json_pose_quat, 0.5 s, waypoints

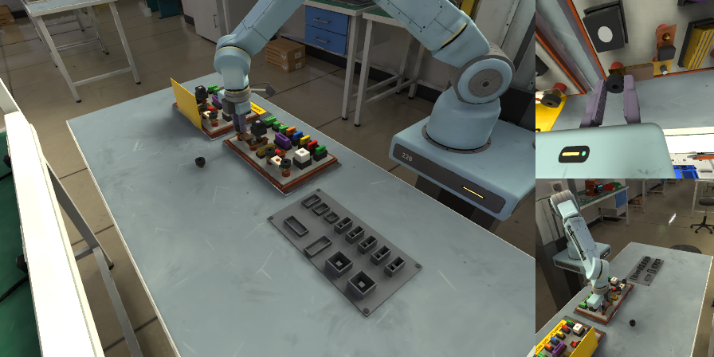R 506 -366 67, 0 0 -100, -3 100 0, 25. Base. Camera 871 320 533, -41 -64 -65, -81 58 -6
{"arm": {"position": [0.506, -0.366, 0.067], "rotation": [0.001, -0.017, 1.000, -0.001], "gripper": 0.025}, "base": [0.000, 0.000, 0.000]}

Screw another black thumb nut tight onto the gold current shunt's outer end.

{"arm": {"position": [0.518, -0.375, 0.067], "rotation": [-0.001, 0.521, 0.854, 0.000], "gripper": 0.001}}
